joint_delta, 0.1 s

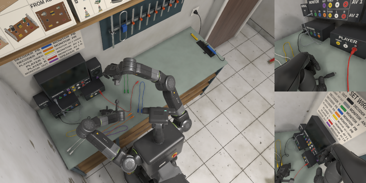R joints 149 -1 -71 45 -83 99 -154, 501 58 527, 0 0 -100, 87 50 0, 8, tips 18 31 106, 18 64 108, 7 43 74, -10 40 66, -22 39 60. L joints 123 21 -127 121 -128 84 -2, 530 110 37, 43 -25 -87, -51 -86 0, 8, tips 17 -30 106, 18 -63 108, 7 -43 74, -10 -40 66, -21 -39 60. Torso joints 137. Base. Camera -46 344 1604, 33 -30 -89, -58 -81 6

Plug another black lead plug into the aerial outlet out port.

R500500500500500500500501t500500500i500500500m500500500r500500500l500500500 L492500495501487497504499t500500500i500500500m500500500r500500500l500500500 B500500500
